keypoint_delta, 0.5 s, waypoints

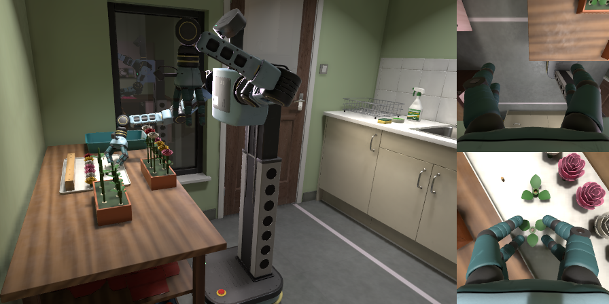R -564 533 1522, -6 82 -57, -100 0 9, 28, tips 19 -22 131, 19 23 131, -19 22 131, -19 -22 131. L -106 160 861, 0 100 0, -41 0 91, 112, tips 19 66 131, 19 -66 131, -19 -66 131, -19 66 131. Base. Camera 578, 1 29 96, 100 -3 0

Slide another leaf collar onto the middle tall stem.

R501509500494500501503499500t500504500i500496500m500495500r500505500 L500500500 B500500500
